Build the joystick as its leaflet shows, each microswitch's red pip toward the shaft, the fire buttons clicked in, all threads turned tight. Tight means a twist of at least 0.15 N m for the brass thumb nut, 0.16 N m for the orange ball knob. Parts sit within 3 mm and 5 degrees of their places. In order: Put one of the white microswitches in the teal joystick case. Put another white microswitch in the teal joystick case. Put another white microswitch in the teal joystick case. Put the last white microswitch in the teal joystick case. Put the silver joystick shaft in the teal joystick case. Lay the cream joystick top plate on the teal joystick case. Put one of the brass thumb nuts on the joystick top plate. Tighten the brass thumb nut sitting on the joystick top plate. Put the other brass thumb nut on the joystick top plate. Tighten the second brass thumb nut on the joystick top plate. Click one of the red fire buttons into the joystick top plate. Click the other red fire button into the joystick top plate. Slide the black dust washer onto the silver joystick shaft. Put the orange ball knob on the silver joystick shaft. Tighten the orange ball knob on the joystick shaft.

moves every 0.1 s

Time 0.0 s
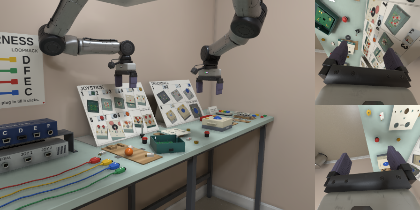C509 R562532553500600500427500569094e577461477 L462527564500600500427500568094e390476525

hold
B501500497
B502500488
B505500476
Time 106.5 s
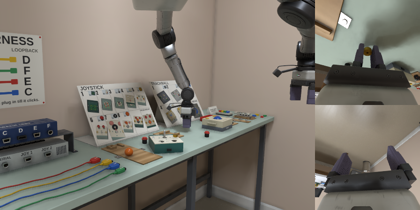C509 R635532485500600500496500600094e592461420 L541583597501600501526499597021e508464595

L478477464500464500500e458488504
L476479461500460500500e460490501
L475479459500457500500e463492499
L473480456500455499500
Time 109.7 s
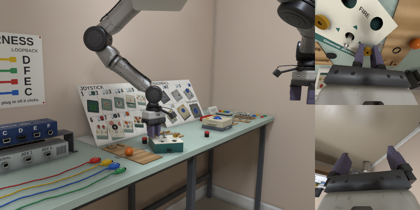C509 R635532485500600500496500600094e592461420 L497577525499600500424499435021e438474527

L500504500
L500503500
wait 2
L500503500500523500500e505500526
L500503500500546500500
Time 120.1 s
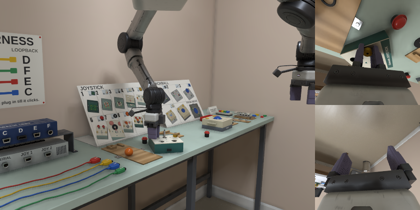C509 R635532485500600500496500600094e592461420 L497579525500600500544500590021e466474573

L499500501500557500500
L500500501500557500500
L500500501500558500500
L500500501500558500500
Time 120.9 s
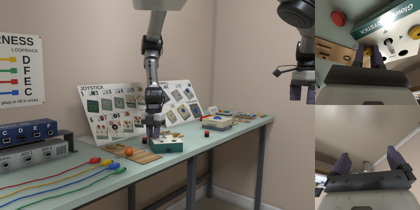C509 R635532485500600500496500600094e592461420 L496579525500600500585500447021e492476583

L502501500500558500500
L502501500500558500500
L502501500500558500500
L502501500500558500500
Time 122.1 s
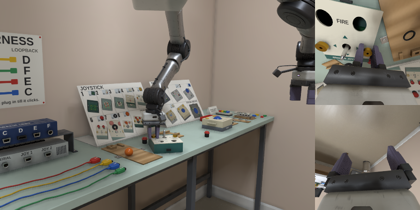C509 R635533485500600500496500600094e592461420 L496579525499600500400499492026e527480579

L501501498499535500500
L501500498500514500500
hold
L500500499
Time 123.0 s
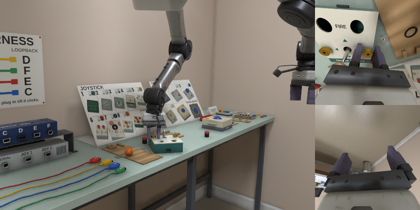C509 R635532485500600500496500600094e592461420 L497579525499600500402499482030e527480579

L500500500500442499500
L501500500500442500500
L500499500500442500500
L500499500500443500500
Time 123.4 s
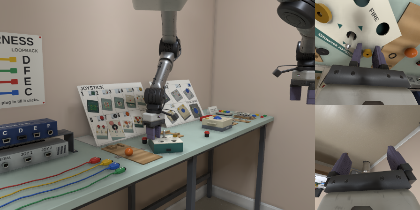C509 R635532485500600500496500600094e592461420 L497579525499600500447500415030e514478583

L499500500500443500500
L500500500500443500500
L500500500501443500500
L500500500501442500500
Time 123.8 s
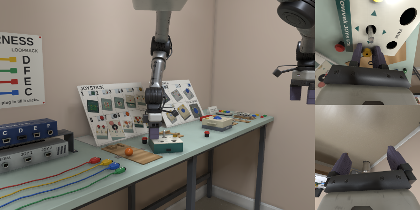C509 R635532485500600500496500600094e592461420 L497579525499600500526500403030e503477584

L500500500500442499500
L500499500500443499500e477498498
L500499500500443500500
L501500499500442500500
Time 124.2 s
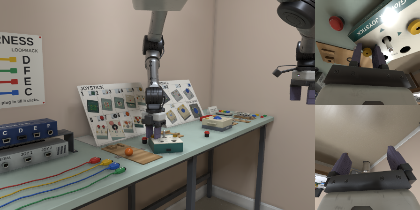C509 R635532485500600500496500600094e592461420 L497579525500600500589500454030e493476584

L500500500500442500500
L499500500500443500500
L500500500500443500500
L500500499500443500500
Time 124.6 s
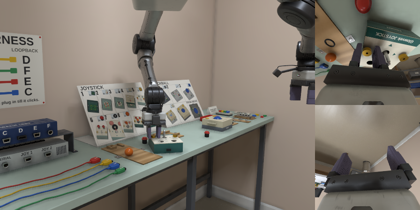C509 R635532485500600500496500600094e592461420 L497579525500600500594500534030e481475581

L500500500501443500500
L500500500501443500500
L500500500500443500500
L500499499500443500500
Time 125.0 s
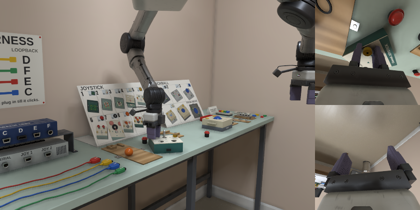C509 R635532485500600500496500600094e592461420 L497579525500600500538500592030e468474574

L500499500500442500500e467498474
L500500500500442500500
L500500500501443500500
L499500499501443500500
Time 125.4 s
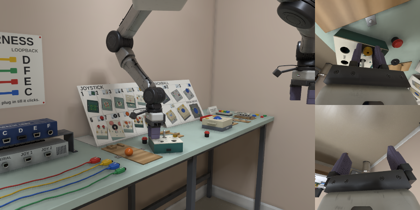C509 R635532485500600500496500600094e592461420 L497579525499600500458500591030e454474561

L499500499500443500500e470500454
L500500500500443500500
L501500501501443500500e478502447
L500500499501443500500
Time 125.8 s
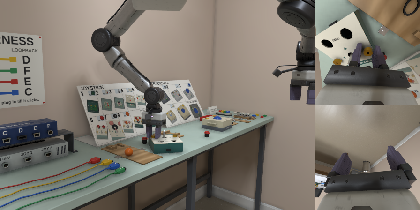C509 R635532485500600500496500600094e592461420 L497579525499600499405499530030e442474541

L500500500501443500482
L500499499501443500500e493504438
L501500499501447500500
L500500500501465500500
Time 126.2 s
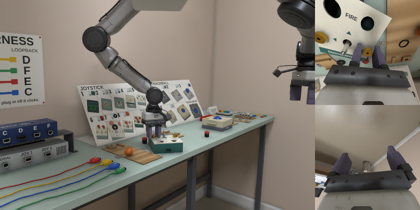C509 R635533485500600500496500600094e592461420 L497579525499600500412499452027e439476516

L501500500500485499500
L501500501500497499500
L501500501500503500500
L501500501501523500500
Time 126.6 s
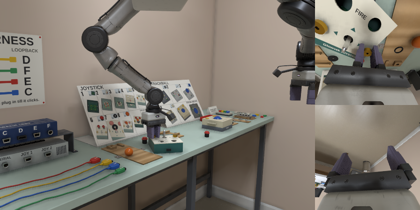C509 R635532484500600500496500600094e592461420 L497579525500600499419499441020e439476512

L501500500500545500490e498496549
L501500500500556500500
L501500500500558500500e509496564
L502500500500559500500
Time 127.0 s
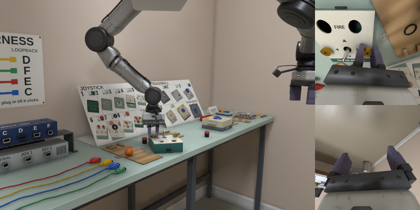C509 R635533485500600500496500600094e592461420 L496579525500600500400500508020e440474534

L502500500500559500500
L502500500499559500500
L502500500499559500500e531500554
L502500500500559500500
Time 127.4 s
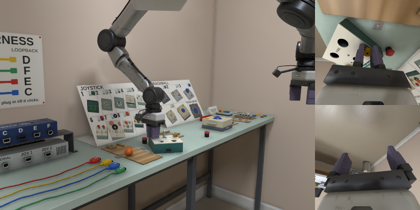C509 R634533485500600500496500600094e592461420 L496579525499600500439500579020e450474556

L502500500500559500500
L503500500499559500500
L503500499499559500500
L502500499499559500500
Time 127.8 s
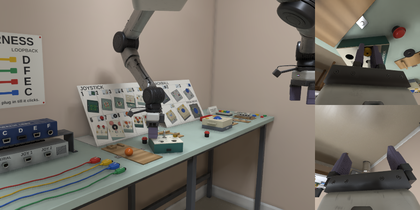C509 R634533485500600500496500600094e592461420 L496579525499600500518500598020e464474571

L502500500500559499500
L502500500499559499500
L502500500499559500500
L501500499500559500500
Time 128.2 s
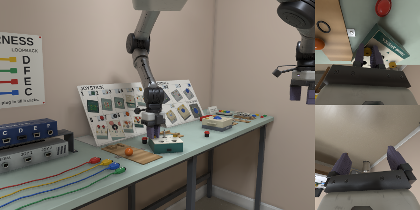C509 R635533485500600500496500600094e592461420 L496579525500600500585500553020e477475579

L501500499500559500500e534503512
L501500499500560500500
L501500499499559500500
L501500499499559500500
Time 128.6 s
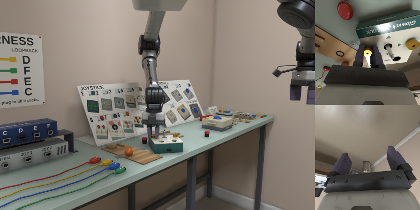C509 R635532485500600500496500600094e592461420 L497579525500600500596500472020e490476583

L500501499500559500500
L500501499500559500500
L500501499499559500500
L500501500499559500500
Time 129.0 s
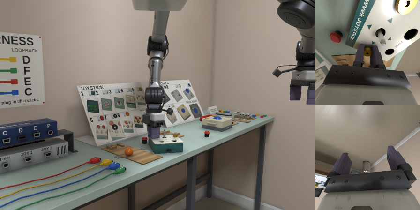C509 R635532485500600500496500600094e592461420 L497579525500600500544500410020e501477585

L499501500500558500500
L499501500500558500500
L499501500500559500500
L499501501500559500500
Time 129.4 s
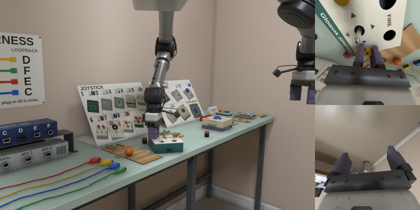C509 R635532485500600500496500600094e592461420 L497579525500600500463500407020e512478584

L499501501500559500500e532503493
L499501501500559500500
L500501501500559500510
L500501501500558500500
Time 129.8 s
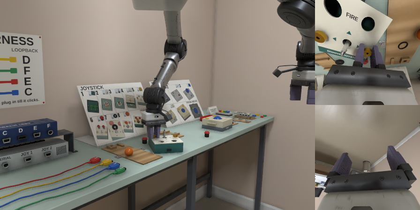C509 R635532485500600500496500600094e592461420 L497579525500600500406500466020e525479580

L500501501500554500500
L500500501500535500500
L500500500
L499500500500502501500
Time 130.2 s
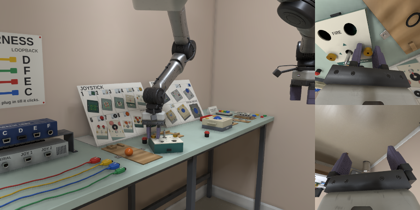C509 R635532485500600500496500600094e592461420 L497579525500600500402500517030e533481576

hold
hold
hold
L500500500500477500500
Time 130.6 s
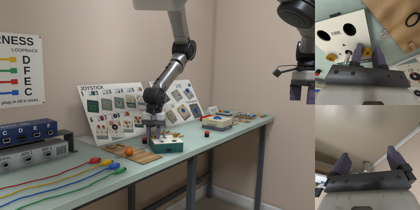C509 R635532485500600500496500600094e592461420 L497579525499600500402499517030e533481576

L500500500500454500500
L498499501500443500500
L500500500500442500500
L501500500500442500500
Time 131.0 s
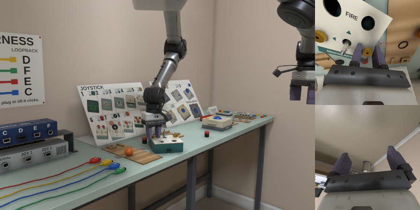C509 R635532485500600500496500600094e592461420 L497579525499600500415499447030e521479582

L500500501500443500500
L500499500501443500500
L500500500501443500500
L500500500500443499500
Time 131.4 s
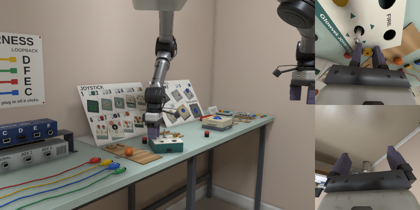C509 R635532485500600500496500600094e592461420 L497579525499600500481500402030e509478584

L499500501500442499500
L500500500500442500500
L500500499500443500500
L500500500500443500500e478498498
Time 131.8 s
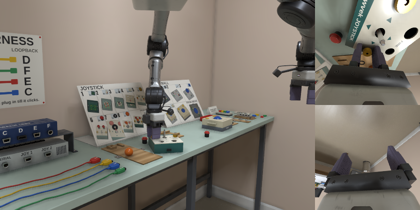C509 R635532485500600500496500600094e592461420 L497579525500600500559500419030e498476584

L499500500500443500500
L501500500501443500500
L500500500501442500500
L500500500500442500500
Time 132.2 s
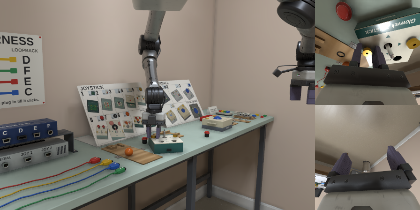C509 R635532485500600500496500600094e592461420 L497579525499600500599501489030e488476583

L500500500500443500500
L500499500500443500500
L500499499500443500500
L500500499500443500500
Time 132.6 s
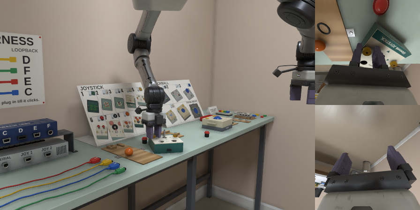C509 R635532485500600500496500600094e592461420 L497579525499600500575501566030e475474579

L500500499501443500500
L500500500501442500500e467499479
L500500500501443500500
L500500500500443499500
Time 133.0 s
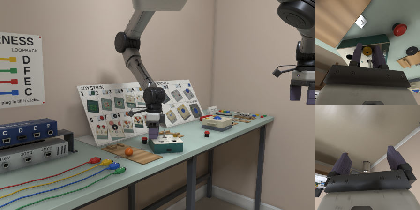C509 R635533485500600500496500600094e592461420 L497579525499600500502500600030e462474570

L499500500500443499500
L499500500500443500500
L500500500501443500500e470500456
L501500500501443500500
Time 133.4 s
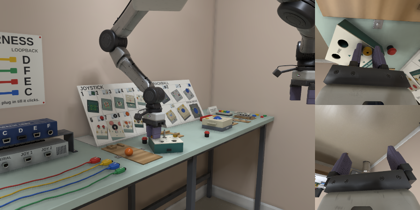C509 R635532485500600500496500600094e592461420 L497579525500600500428500569030e448474554

L500500500501443500500
L500500499500443500500
L500500499500443500483e486503441
L501500500500443500500
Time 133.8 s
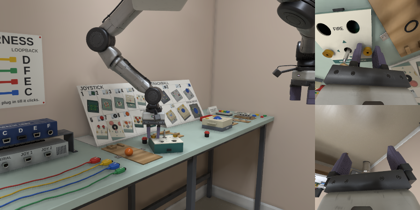C509 R635532485500600500496500600094e592461420 L497579525499600499400499494030e439475530

L501500500501447500500
L500500499501465500500e501502461
L501500500501485500500
hold
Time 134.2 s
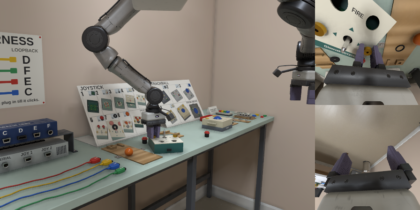C509 R635532485500600500496500600094e592461420 L496579525499600500417499444020e439475514

L501500500500503499500
L502500500500522499490
L502500500500543500500
L502500500500555500500e504497559
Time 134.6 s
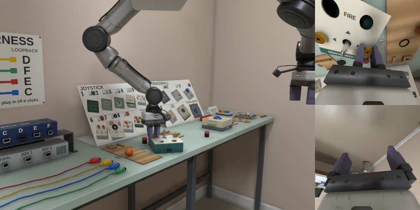C509 R634533485500600500496500600094e592461420 L496579525499600500404499470020e439475523

L501500500500557500500
L501500500500557500500e515497561
L501500499500557500500
L501500499499558500500
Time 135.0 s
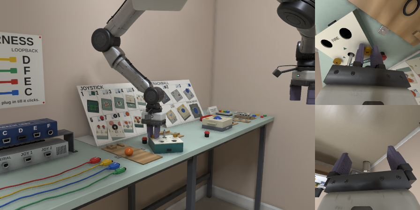C509 R635533485500600500496500600094e592461420 L497579525500600500413499548020e444474547

L500500500499558500500
L500500500499557500500e533500547
L500500500500557500500
L500501500500557500500
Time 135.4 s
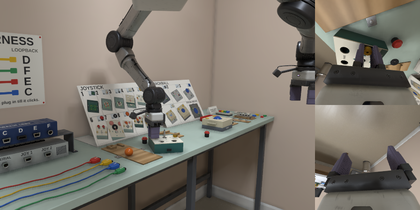C509 R635533485500600500496500600094e592461420 L497579525500600500475500597020e457474565

L500501500500557500500
L500501501500557500500
L500501501499557500500
L500501501499557500500
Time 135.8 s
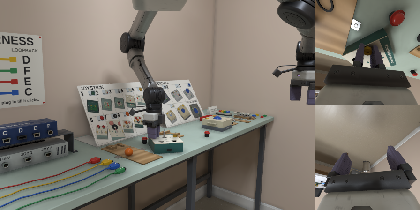C509 R635532484500600500496500600094e592461420 L497579525500600500553500585020e471474576

L500501501500557500500
L500501502500557500500
L500501502500557500500
L500501502500557500500
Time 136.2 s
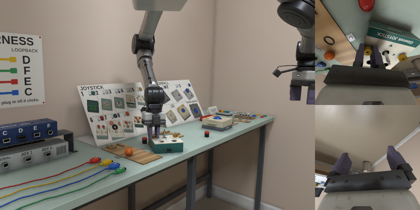C509 R635533484500600500496500600094e592461420 L497579524500600500598500519020e483475581

L500501502500557500500
L501501502500557500500e531502506
L501501502500557500500
L501501502500557500500
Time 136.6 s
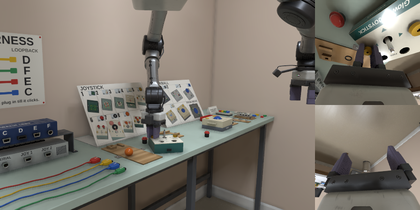C509 R635532485500600500496500600094e592461420 L496579524499600500582500442020e495476584

L501501502500557499500
L502502502500557499500
L502502501500557500500
L502502501500557500500
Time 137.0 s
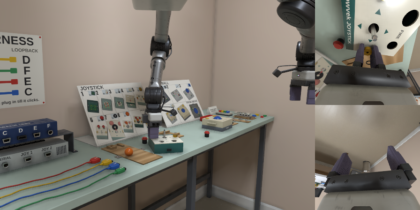C509 R634533485500600500496500600094e592461420 L496579525499600500515500401020e505477584

L502502501500554500500
L502502501500535499500
L502502501500514499500
hold
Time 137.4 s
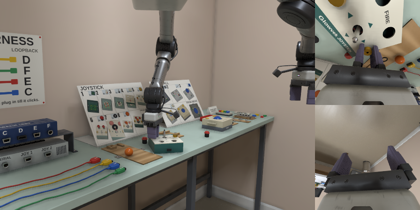C509 R635533485500600500496500600094e592461420 L496579525500600500465500406020e511478584

L502502501500502500500
hold
hold
L501502500500523500500
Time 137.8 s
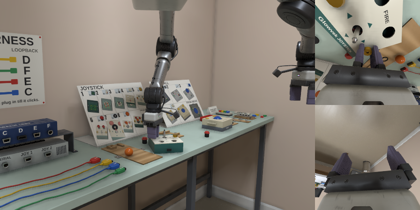C509 R635533485500600500496500600094e592461420 L496579525499600500464499407020e512478584

L501502500500541500500
L501502500500534500500
hold
L501502501500504499500
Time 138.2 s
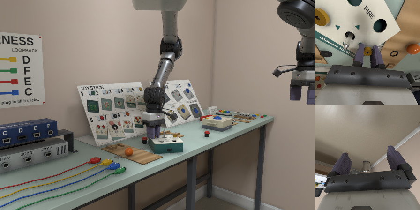C509 R635532485500600500496500600094e592461420 L497579525499600500432499427020e517478583

hold
hold
hold
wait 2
L501502500500523500500
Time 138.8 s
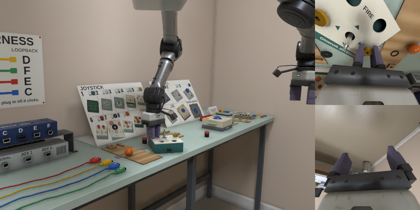C509 R635533485500600500496500600094e592461420 L496579525500600500429499429021e517478583

L501502500500545500500
L501501500500555500500e534506488
L501501500500556500500
L501501500500556500500
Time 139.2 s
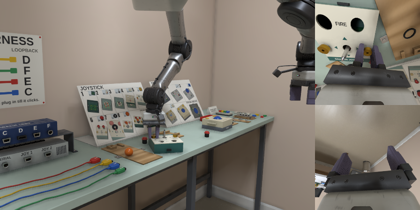C509 R635533485500600500496500600094e592461420 L497579525500600499400499498021e529480579

L501501500500552500500
L500501500500535500500
hold
hold
